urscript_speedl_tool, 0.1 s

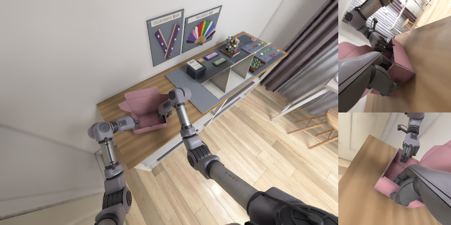R -26 675 339, 0 100 -3, -98 -1 -22, 3, tips 13 38 124, 21 56 123, 5 56 123, -12 43 56, -28 40 51. L -227 681 285, 9 92 39, -93 22 -31, 17, tips 15 -34 123, 22 -66 124, 5 -66 124, -11 -41 61, -27 -37 57. Base. Camera 1490, 0 87 49, 100 0 0

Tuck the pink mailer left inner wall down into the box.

speedl(in_tool([0.000, 0.000, 0.000, 0.00, 0.00, 0.00]), a=5) # right
rq_move(254) # right
set_thumb([0.000, 0.000, 0.000]) # right
set_index([0.000, 0.000, 0.000]) # right
set_middle([0.000, 0.000, 0.000]) # right
set_ring([0.000, 0.000, 0.000]) # right
set_little([0.000, 0.000, 0.000]) # right
speedl(in_tool([0.000, 0.000, 0.000, 0.16, 0.03, -0.10]), a=5) # left
rq_move(252) # left
set_thumb([-0.002, -0.012, -0.008]) # left
set_index([-0.001, 0.014, -0.004]) # left
set_middle([0.000, 0.017, -0.003]) # left
set_ring([-0.001, -0.008, -0.012]) # left
set_little([0.000, 0.001, -0.014]) # left
set_base([0.000, 0.000, 0.00])
